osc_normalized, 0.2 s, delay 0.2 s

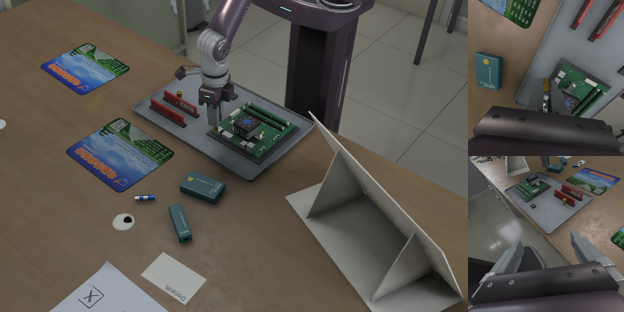R 275 -222 157, 40 70 -59, 88 -48 2, 94. L 550 184 105, 1 0 -100, -92 -39 -1, 15. Base. Camera 1269 980 1002, -51 -51 -69, -71 70 0

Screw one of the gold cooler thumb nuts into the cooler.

[0.000, 0.000, 0.000, 0.000, 0.000, 0.000, -1.00, -0.150, 0.136, 0.013, -0.001, -0.006, 0.432, 0.84, 0.000, 0.000, 0.000]
